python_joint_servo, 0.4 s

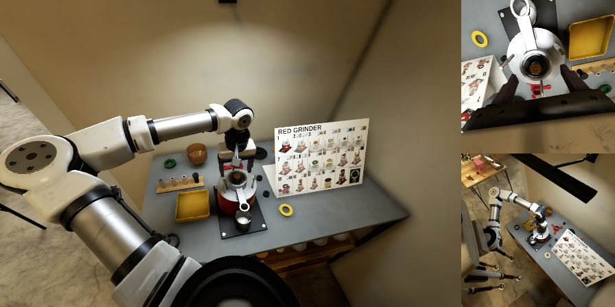R joints -67 108 83 125 71 85 -73, 625 11 192, 1 0 -100, -25 97 -1, 86. Torso joints 635. Base. Head 4 44. Camera 252 5 631, 72 5 -69, 6 -100 0
arm.servo_j([-1.171, 1.884, 1.440, 2.179, 1.248, 1.488, -1.271])
arm.gripper.move(0.086)
torso.move(0.635)
base.move(0.000, 0.000, 0.000)
head.move(0.065, 0.761)

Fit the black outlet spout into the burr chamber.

arm.servo_j([-1.254, 1.863, 1.406, 1.998, 1.238, 1.588, -1.027])
torso.move(0.636)
